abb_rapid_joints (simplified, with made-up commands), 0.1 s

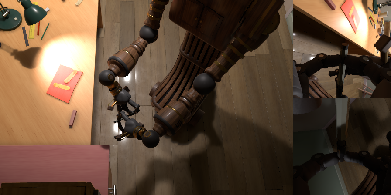R joints 18 -3 81 46 -93 88, 562 -34 171, 5 76 -65, 17 -65 -74, 6, tips 0 -14 129, 23 77 146, 0 10 131, -23 78 145. L joints 43 -10 41 50 -85 64, 651 -67 203, -7 -84 -54, -43 -47 77, 3, tips 0 12 128, 23 -87 141, 0 -8 130, -23 -87 141. Torso joints 869. Camera 1035 273 1579, -37 -20 -91, -59 80 7
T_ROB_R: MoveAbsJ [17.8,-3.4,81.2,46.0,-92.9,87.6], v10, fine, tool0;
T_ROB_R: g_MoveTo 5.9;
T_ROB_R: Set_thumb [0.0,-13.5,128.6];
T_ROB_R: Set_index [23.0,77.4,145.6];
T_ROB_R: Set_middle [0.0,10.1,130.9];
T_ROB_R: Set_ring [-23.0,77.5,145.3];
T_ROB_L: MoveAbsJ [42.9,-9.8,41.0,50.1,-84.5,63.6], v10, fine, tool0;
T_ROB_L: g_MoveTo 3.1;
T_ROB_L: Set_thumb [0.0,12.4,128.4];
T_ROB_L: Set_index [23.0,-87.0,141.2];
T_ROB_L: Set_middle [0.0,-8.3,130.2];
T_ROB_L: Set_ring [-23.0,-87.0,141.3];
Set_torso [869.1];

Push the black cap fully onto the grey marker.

T_ROB_R: MoveAbsJ [18.6,-3.5,80.2,45.7,-93.9,87.3], v40, fine, tool0;
T_ROB_R: g_MoveTo 0.0;
T_ROB_R: Set_thumb [0.0,0.9,119.1];
T_ROB_R: Set_index [23.0,77.6,145.2];
T_ROB_R: Set_middle [0.0,-14.9,110.0];
T_ROB_R: Set_ring [-23.0,77.1,144.7];
T_ROB_L: MoveAbsJ [43.0,-9.7,41.0,50.1,-84.5,63.6], v20, fine, tool0;
T_ROB_L: g_MoveTo 0.0;
T_ROB_L: Set_thumb [0.0,-0.7,121.2];
T_ROB_L: Set_index [23.0,-87.0,141.3];
T_ROB_L: Set_middle [0.0,16.4,108.7];
